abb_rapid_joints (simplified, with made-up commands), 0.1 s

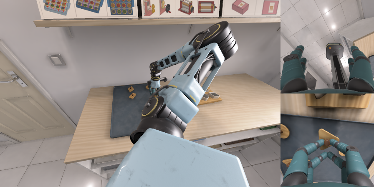R joints 38 134 -81 107 -62 52 21, 165 -614 97, 0 -1 -100, -58 82 -1, 10, tips 19 -14 130, 19 12 131, -19 6 128, -19 -6 128. L joints 120 31 -106 70 -66 99 -53, 545 191 311, 0 0 -100, 0 -100 0, 112, tips 19 66 131, 19 -66 131, -19 -66 131, -19 66 131. Torso joints 730. Base. Head -70 42. Camera 81 -80 577, 25 -70 -67, -94 -34 0
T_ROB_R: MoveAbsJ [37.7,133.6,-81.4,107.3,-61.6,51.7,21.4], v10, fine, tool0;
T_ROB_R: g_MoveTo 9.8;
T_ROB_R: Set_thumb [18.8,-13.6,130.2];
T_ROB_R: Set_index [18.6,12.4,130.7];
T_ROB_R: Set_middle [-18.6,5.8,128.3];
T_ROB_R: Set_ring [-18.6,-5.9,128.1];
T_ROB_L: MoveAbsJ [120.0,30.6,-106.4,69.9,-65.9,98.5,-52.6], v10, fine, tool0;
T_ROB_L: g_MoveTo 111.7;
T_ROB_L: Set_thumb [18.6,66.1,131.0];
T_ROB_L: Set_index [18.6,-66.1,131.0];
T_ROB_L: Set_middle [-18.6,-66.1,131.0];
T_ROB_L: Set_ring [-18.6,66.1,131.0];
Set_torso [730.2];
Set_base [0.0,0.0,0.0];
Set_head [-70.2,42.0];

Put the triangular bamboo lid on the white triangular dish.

T_ROB_R: MoveAbsJ [42.2,135.1,-85.8,100.1,-58.5,56.3,11.8], v300, fine, tool0;
T_ROB_R: g_MoveTo 0.0;
T_ROB_R: Set_thumb [18.6,-4.9,126.9];
T_ROB_R: Set_index [18.6,-2.0,124.1];
T_ROB_R: Set_middle [-18.6,-2.1,124.7];
T_ROB_R: Set_ring [-18.6,2.3,124.1];
T_ROB_L: MoveAbsJ [120.1,30.6,-106.4,70.0,-65.8,98.5,-52.5], v10, fine, tool0;
Set_base [-0.2,-0.1,0.0];
